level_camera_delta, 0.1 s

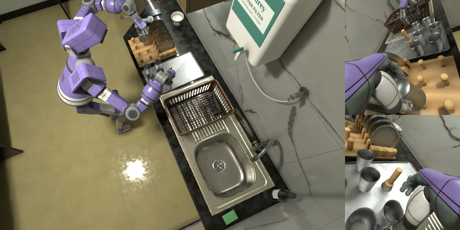R -57 1322 774, -2 100 1, 46 0 89, 69, tips 14 5 124, 24 88 125, 6 89 126, -10 41 66. L -266 1293 1163, 0 100 -2, -80 1 60, 40, tips 15 -17 124, 23 -73 125, 7 -72 125, -10 -43 55. Base. Camera 2293, -2 94 35, 100 2 0

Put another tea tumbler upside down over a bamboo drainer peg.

R500500500499500498501t500500500i500500500m500500500r500500500 L498501502502501500485t501486497i499509498m500506498r500500500 B500500500
